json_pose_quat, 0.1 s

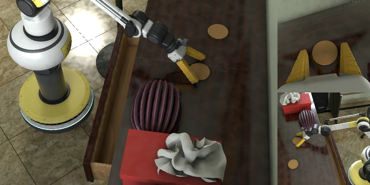R 856 -271 966, 74 -11 -66, -15 -99 0, 111. Camera 795 -1434 2367, -11 58 -81, 99 16 -1
{"arm": {"position": [0.856, -0.271, 0.966], "rotation": [0.032, 0.908, -0.066, 0.412], "gripper": 0.111}}

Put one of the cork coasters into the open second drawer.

{"arm": {"position": [0.856, -0.272, 0.966], "gripper": 0.082}}
